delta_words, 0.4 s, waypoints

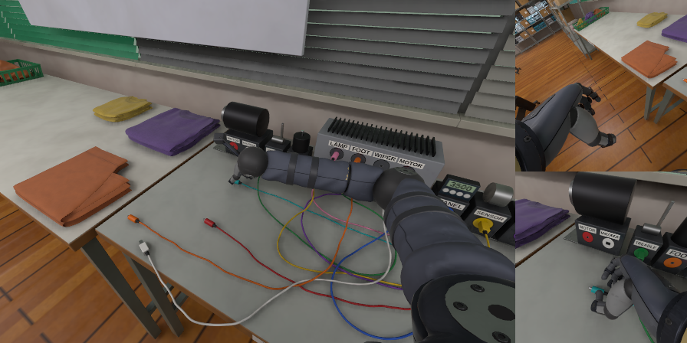R -69 475 582, -47 86 22, 42 0 91, 13, tips 18 27 106, 17 67 108, 6 43 74, -10 41 66, -21 39 60. L -522 212 42, 16 97 20, 78 1 -63, 51, tips 15 -2 124, 15 -92 125, 6 -43 74, -10 -40 66, -21 -39 59. Base. Head -31 38. Camera 1303, 0 62 79, 100 0 0

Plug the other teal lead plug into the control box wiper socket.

R left 1 down 30 near 1 cw 1 open 1t500500500i500500500m500500500r500500500l501500500 L right 0 open 1t501500500i500500500m500500500r500500500l500500500 B500500500
